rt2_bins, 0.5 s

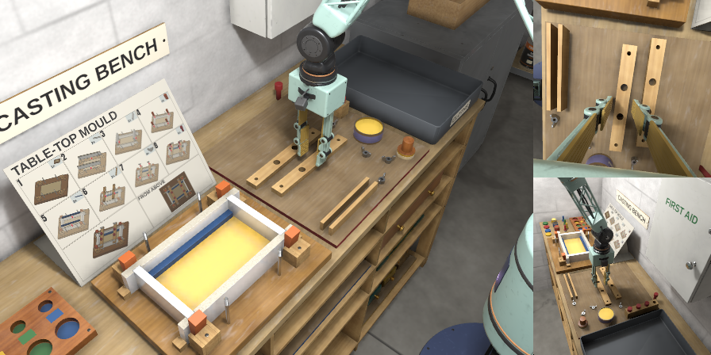R 680 100 66, 0 0 -100, 100 -3 0, 49. Camera 85 977 996, 47 -54 -70, -76 -65 0

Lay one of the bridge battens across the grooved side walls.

0 128 128 111 128 128 128 185
